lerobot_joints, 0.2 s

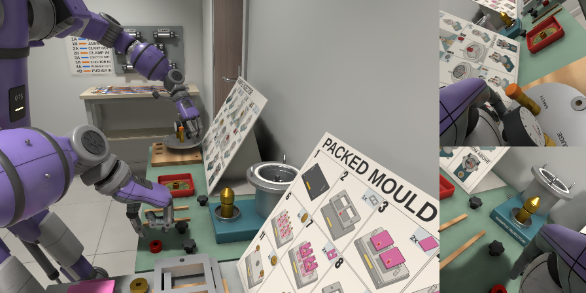R joints 41 56 -68 131 10 -63 59, 341 -125 48, 0 0 -100, 94 34 0, 13, tips 15 27 124, 15 67 125, 6 43 74, -10 40 66. L joints 44 86 -64 90 139 -35 -97, 364 417 56, 12 2 -99, -51 86 -4, 5, tips 16 -33 107, 19 -62 109, 6 -44 63, -13 -55 121. Torso joints 492. Base. Camera 474 -617 423, 0 93 -37, 100 0 0
{"right_j1.pos": 41.5, "right_j2.pos": 55.9, "right_j3.pos": -67.7, "right_j4.pos": 131.0, "right_j5.pos": 10.3, "right_j6.pos": -63.3, "right_j7.pos": 58.7, "right_grip.pos": 14, "right_thumb_x.pos": 14.7, "right_thumb_y.pos": 26.9, "right_thumb_z.pos": 124.3, "right_index_x.pos": 14.9, "right_index_y.pos": 66.8, "right_index_z.pos": 125.3, "right_middle_x.pos": 6.3, "right_middle_y.pos": 43.3, "right_middle_z.pos": 74.0, "right_ring_x.pos": -9.9, "right_ring_y.pos": 40.0, "right_ring_z.pos": 66.1, "left_j1.pos": 43.9, "left_j2.pos": 85.9, "left_j3.pos": -64.0, "left_j4.pos": 90.4, "left_j5.pos": 139.0, "left_j6.pos": -35.1, "left_j7.pos": -97.2, "left_grip.pos": 6, "left_thumb_x.pos": 16.0, "left_thumb_y.pos": -32.7, "left_thumb_z.pos": 106.7, "left_index_x.pos": 18.8, "left_index_y.pos": -61.9, "left_index_z.pos": 109.0, "left_middle_x.pos": 6.3, "left_middle_y.pos": -44.4, "left_middle_z.pos": 63.0, "left_ring_x.pos": -12.7, "left_ring_y.pos": -55.5, "left_ring_z.pos": 120.9, "t1.pos": 491.6, "forward.pos": 0.0, "left.pos": 0.0, "turn_left.pos": 0.0}

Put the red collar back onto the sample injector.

{"right_j1.pos": 41.0, "right_j2.pos": 55.2, "right_j3.pos": -69.7, "right_j4.pos": 127.8, "right_j5.pos": 7.8, "right_j6.pos": -60.4, "right_j7.pos": 60.0, "right_grip.pos": 22, "right_thumb_x.pos": 14.7, "right_thumb_y.pos": 21.5, "right_thumb_z.pos": 124.2, "right_index_x.pos": 14.9, "right_index_y.pos": 72.2, "right_index_z.pos": 125.3, "right_middle_x.pos": 6.6, "right_middle_y.pos": 43.0, "right_middle_z.pos": 73.4, "right_ring_x.pos": -9.9, "right_ring_y.pos": 40.1, "right_ring_z.pos": 65.5, "left_j1.pos": 44.0, "left_j2.pos": 86.1, "left_j3.pos": -63.9, "left_j4.pos": 90.6, "left_j5.pos": 138.8, "left_j6.pos": -35.4, "left_j7.pos": -96.7, "left_grip.pos": 0, "left_thumb_x.pos": 20.4, "left_thumb_y.pos": -56.2, "left_thumb_z.pos": 91.4, "left_index_x.pos": 22.8, "left_index_y.pos": -37.7, "left_index_z.pos": 90.8, "left_middle_x.pos": 6.3, "left_middle_y.pos": -44.4, "left_middle_z.pos": 63.3, "left_ring_x.pos": -14.0, "left_ring_y.pos": -62.9, "left_ring_z.pos": 124.0, "t1.pos": 491.5, "forward.pos": 0.1, "left.pos": 0.1, "turn_left.pos": 0.0}
